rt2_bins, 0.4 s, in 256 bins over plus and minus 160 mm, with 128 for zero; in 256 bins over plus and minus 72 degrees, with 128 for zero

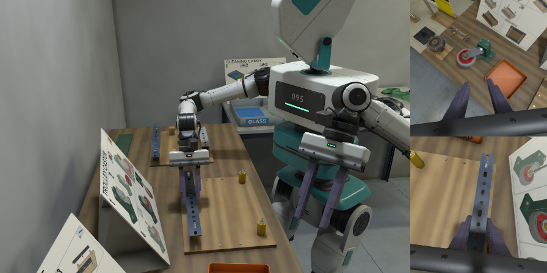R 498 -110 51, 19 33 -92, 87 -49 0, 35. L 504 364 270, 48 13 -87, 26 -97 0, 43. Base. Camera 1032 738 728, -52 -75 -41, -82 58 -2

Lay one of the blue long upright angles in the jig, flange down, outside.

0 128 128 128 128 128 128 156 128 128 128 128 128 128 170 128 128 128
